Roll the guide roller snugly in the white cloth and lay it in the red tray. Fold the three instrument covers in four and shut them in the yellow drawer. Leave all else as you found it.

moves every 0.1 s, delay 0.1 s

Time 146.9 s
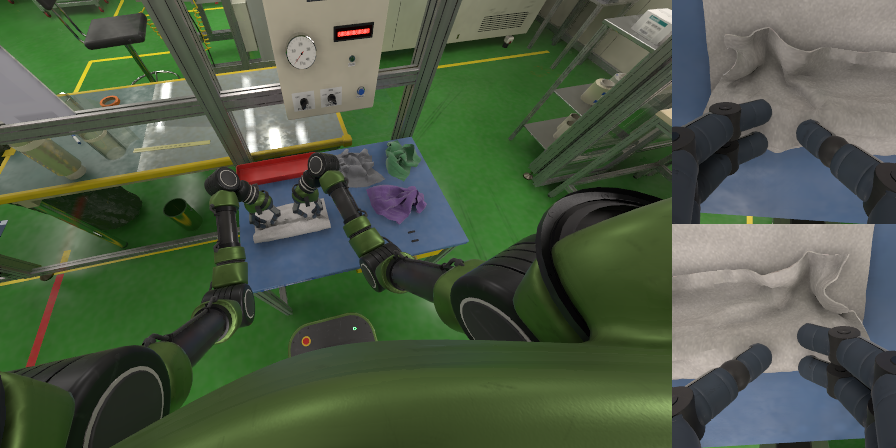C562 R476688358501600493597500523011t500486644i512514646m488514646e533646292 L438688349501600493597500523013t500515645i512486646m488484646e437647267

R505502475508500502500t500497502i500500501m500501501 L507502476508500501500t500496499i500504499m500502500
R505504479506500502500t500498501 L505504479506500501500t500504502i500498501
R504506483504500501500i500502501m500503501 L504506483t500509504
R503508487 L503508487
R503509490t500499500 L503509490m500499501
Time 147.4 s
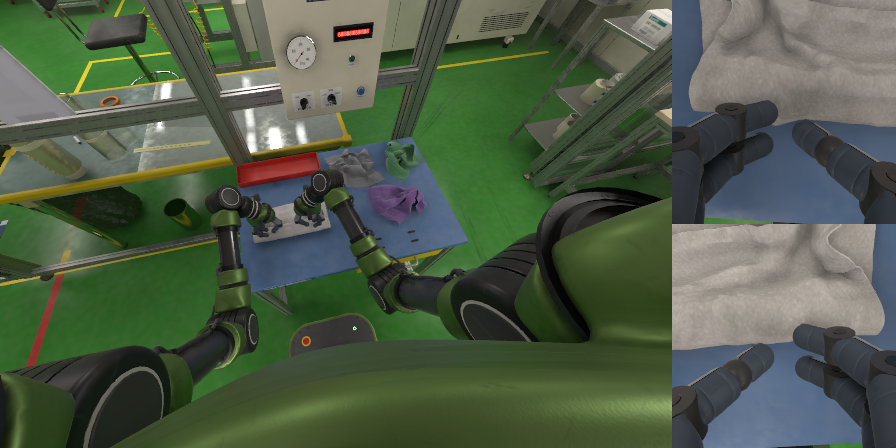C562 R477690350500600501597500523013t500485645i512515647m488515647e538650282 L440690342500600500597500523012t500516645i512486646m488486646e440651255

R502507493 L502507494
L501504496i500499500
hold
hold
hold
hold
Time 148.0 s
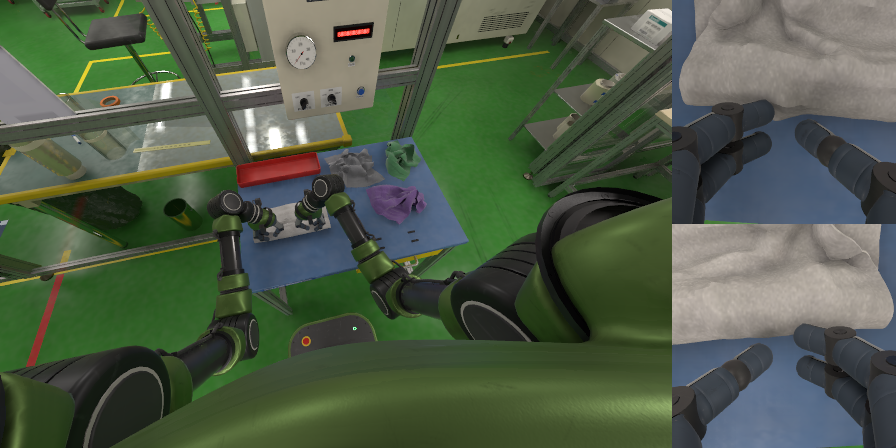C562 R478691349500600500597500523014t500484645i512515647m488515647e539651280 L440692341500600499597500523013t500516645i512485646m488485647e440652253

R500500499
R500501499 L500500499
R500502499 L500501499
R501502499 L500502499
R501502499 L501502499
R501502499
L501501499
